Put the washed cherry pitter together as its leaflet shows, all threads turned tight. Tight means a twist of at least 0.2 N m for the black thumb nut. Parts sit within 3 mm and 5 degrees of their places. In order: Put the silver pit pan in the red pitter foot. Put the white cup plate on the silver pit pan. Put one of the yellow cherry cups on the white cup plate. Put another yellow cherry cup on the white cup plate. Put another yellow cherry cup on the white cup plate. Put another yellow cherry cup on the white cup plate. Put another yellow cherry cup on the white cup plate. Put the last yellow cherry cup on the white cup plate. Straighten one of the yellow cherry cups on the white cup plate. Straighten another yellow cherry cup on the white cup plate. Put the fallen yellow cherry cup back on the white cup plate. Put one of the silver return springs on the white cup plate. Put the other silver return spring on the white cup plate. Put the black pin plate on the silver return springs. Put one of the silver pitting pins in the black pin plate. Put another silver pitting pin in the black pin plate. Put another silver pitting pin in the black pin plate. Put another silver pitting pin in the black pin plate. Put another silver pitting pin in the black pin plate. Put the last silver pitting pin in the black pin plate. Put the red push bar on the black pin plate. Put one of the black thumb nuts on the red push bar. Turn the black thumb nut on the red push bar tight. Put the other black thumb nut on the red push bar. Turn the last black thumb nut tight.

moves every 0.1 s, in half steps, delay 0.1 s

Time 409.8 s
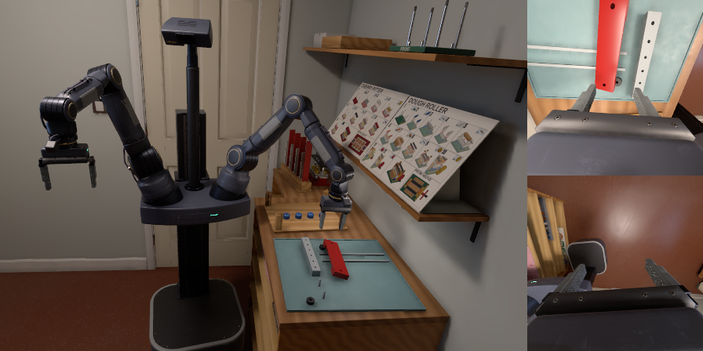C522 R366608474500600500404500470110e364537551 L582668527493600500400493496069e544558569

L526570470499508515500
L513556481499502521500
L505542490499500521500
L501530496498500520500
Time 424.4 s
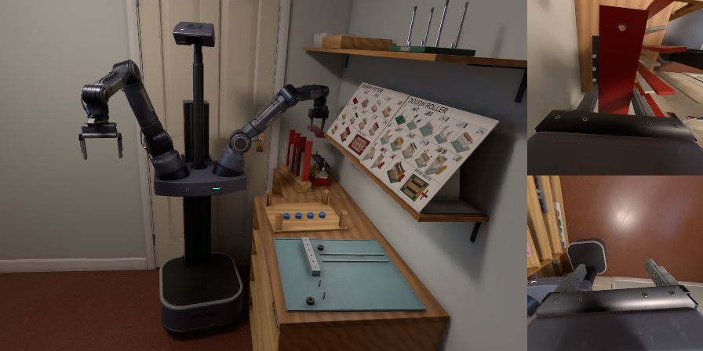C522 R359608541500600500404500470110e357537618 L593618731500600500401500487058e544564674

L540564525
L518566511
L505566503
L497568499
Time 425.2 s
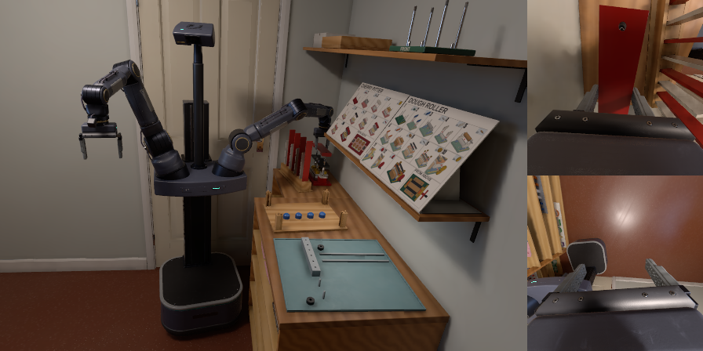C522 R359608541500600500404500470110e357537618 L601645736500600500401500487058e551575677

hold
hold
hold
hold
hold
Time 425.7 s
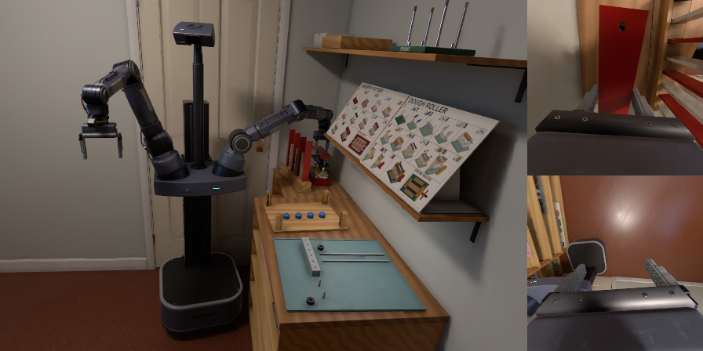C522 R359608541500600500404500470110e357537618 L601648736500600500401500486058e551576677

L497496499
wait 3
L497500499500502500500
L497504499
hold
hold
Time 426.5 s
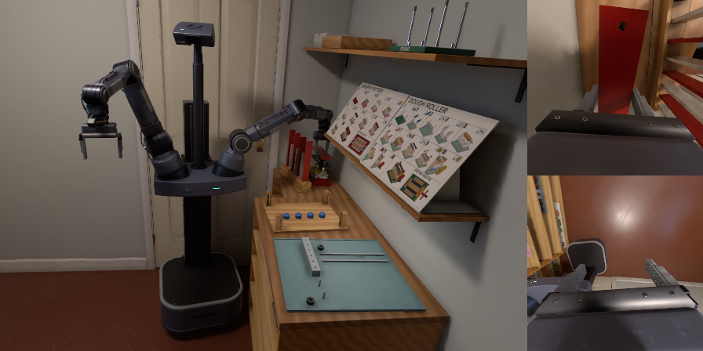C522 R359608541500600500404500470110e357537618 L601649735500600500401500487058e551576676

hold
L496496499
L496496499498502501500
L497504499
L498514501
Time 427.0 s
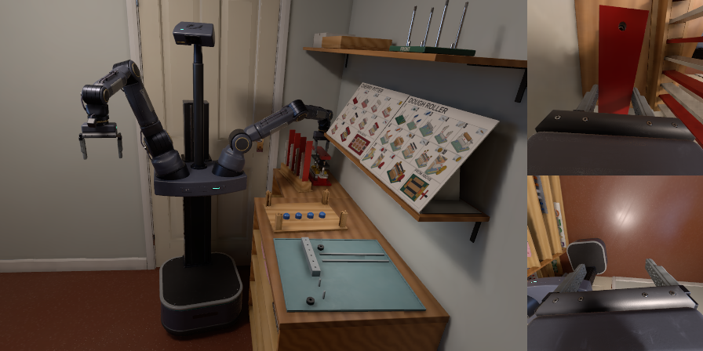C522 R359608541500600500404500470110e357537618 L601649735500600500401500488058e552576677

L498522501e507512496
L498522501
L497514499
hold
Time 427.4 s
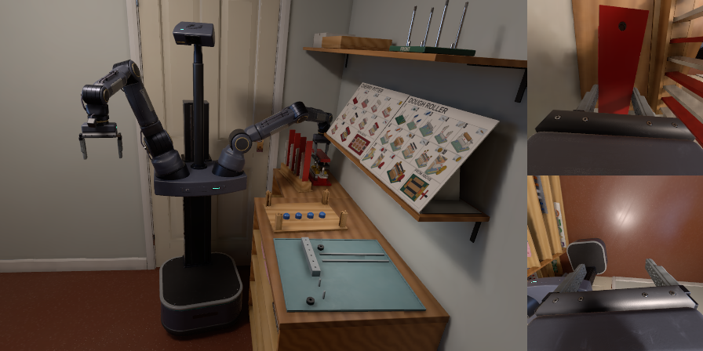C522 R359608541500600500404500470110e357537618 L601654735500600499401500488058e553578676

hold
L498496501
hold
L498500501
L498510501
L498518501
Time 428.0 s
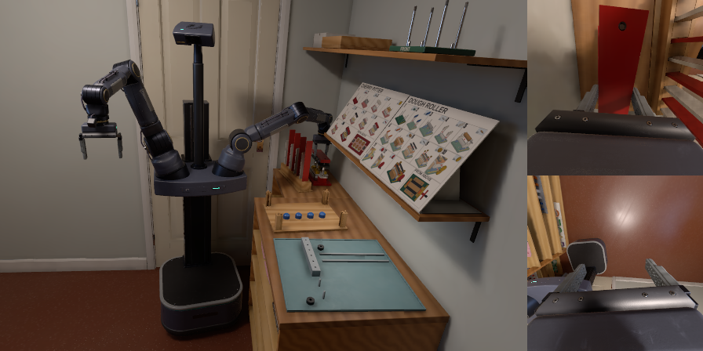C522 R359608541500600500404500470110e357537618 L601655735500600500401500488058e553579676

L497518499
L497512499502500499500
L498506501
hold
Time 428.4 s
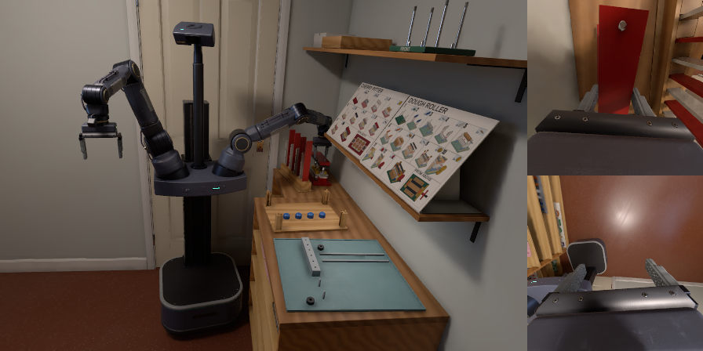C522 R359608541500600500404500470110e357537618 L601658735500600500401500488058e554579676

L498498501
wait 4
L497500499
hold
hold
L498500501500500500510
L498500501500500500508
hold
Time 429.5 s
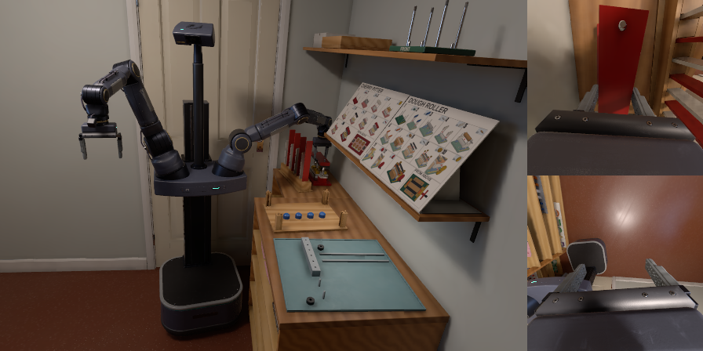C522 R359608541500600500404500470110e357537618 L601658735500600500401500488058e554579676

hold
hold
hold
L498488501
L498472501
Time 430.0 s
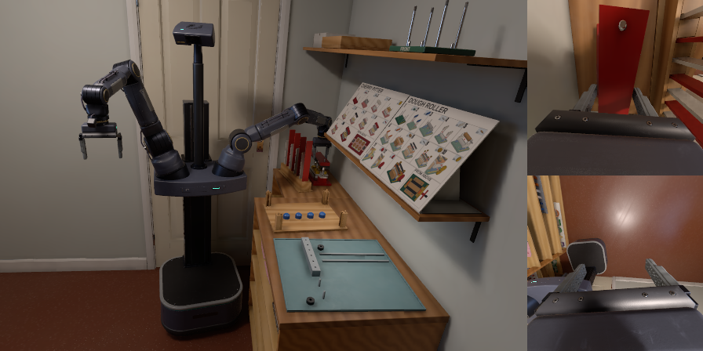C522 R359608541500600500404500470110e357537618 L601659735500600500401500488066e554580676

L498440501
L497402499
L495380491500498500474
L490372476500492500500e475454483
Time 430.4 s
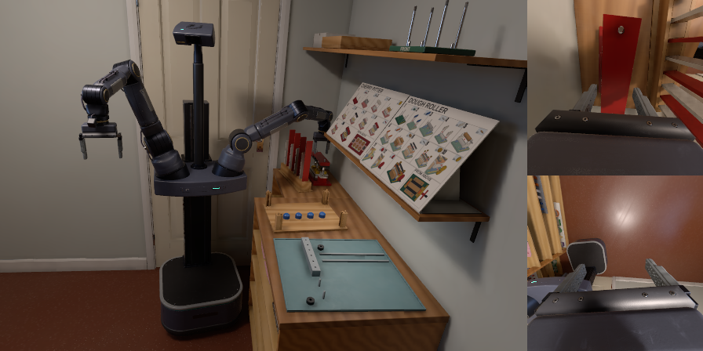C522 R359608541500600500404500470110e357537618 L601644735500600500401500488066e550572676

L484380451498482501500
L479398425498466501500
L470412402500456500500
L459434389500456500500
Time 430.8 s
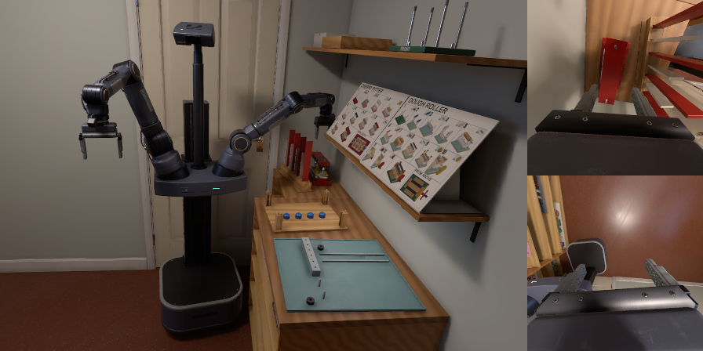C522 R359608541500600500404500470110e357537618 L598620723500600500404500470048e541558665

L449454382498456501500
L438472377499454503500e371406486
L434486376499454503500e353416534
L435492378500458500500
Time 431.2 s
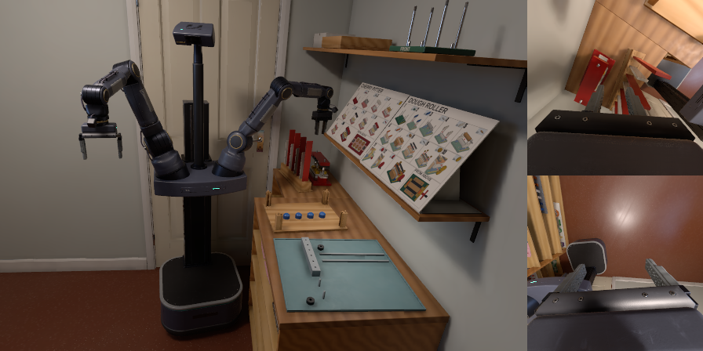C522 R359608541500600500404500470110e357537618 L588612701500600500417500445040e523544659

L438498377498460501500
L444502375498462501500
L452510373498464501500
L461520370501466502500
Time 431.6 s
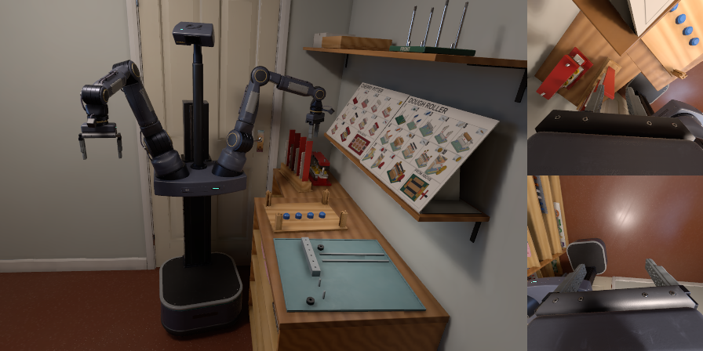C522 R359608541500600500404500470110e357537618 L574611673501600500439500421040e497536677

L470530365501460502500
L480538370498446501500
L490548373498440501500
L499554374498444501500
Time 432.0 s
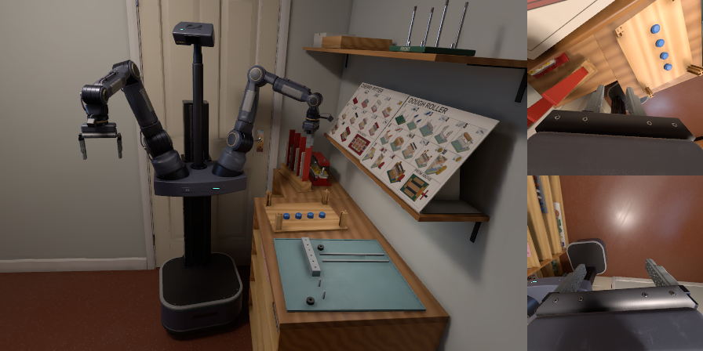C522 R359608541500600500404500470110e357537618 L569617648500600501463501407040e499536676

L504558377498450501500
L506560378498452501500
L507562375498452501500
L509560379497452499500
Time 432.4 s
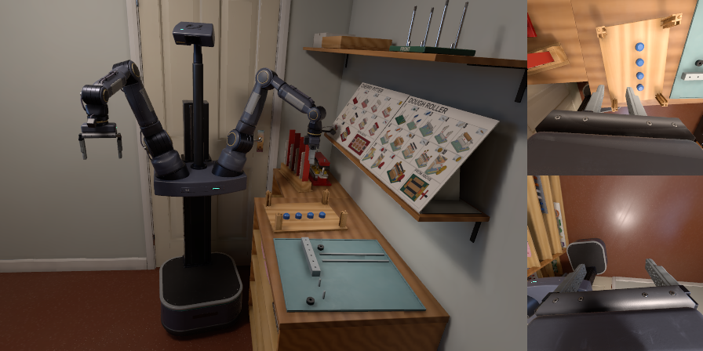C522 R359608541500600500404500470110e357537618 L569629621499600501500501400040e511538662

L509560379497452499500
L509558379497454499500
L509560379499454498500
L509560381500454500500
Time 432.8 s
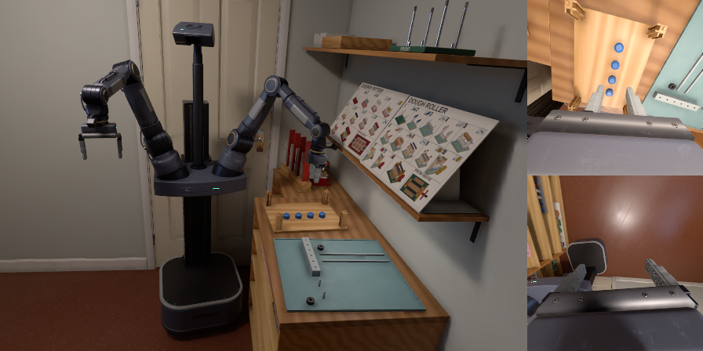C522 R359608541500600500404500470110e357537618 L570642595500600500534500406040e521545642

L511560379498452501500
L510560377497452499500
L511560379499454498500
L509560379499454498500
